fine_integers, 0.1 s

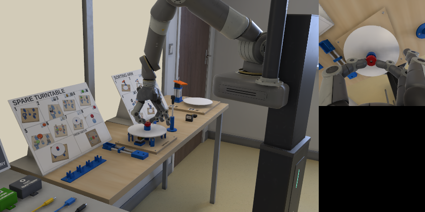R 479 163 897, 0 1 -100, -35 -94 -1, 21, tips 0 -25 159, 30 95 176, 0 19 161, -30 95 176. Base. Camera -430 1189 1356, 61 -74 -27, -77 -64 3
47939,16345,89748,-30793,5490,-38,2070,0,-2461,15874,3034,9502,17611,0,1938,16064,-3034,9460,17629,0,0,0

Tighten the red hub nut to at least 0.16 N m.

47800,16353,89635,-28790,12434,-9,588,0,-866,14959,3034,9425,17664,0,-459,14561,-3034,9521,17633,-2,3,5
